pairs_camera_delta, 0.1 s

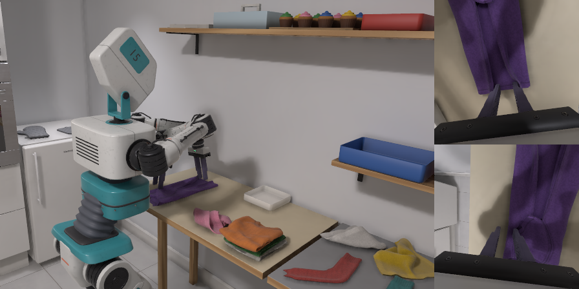R -293 197 1785, -17 90 40, 67 40 -63, 35. L -77 171 1921, 13 96 25, -67 -10 73, 35. Base. Camera 1514, 4 -96 -28

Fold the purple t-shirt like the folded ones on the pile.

R: position x=+2 y=-11 z=-12 rotation rx=-0.6 ry=+3.7 rz=+2.2 | L: position x=-13 y=-14 z=-1 rotation rx=+0.6 ry=+3.9 rz=+1.1 | base forward=+0 left=+0 turn_left=+0.0
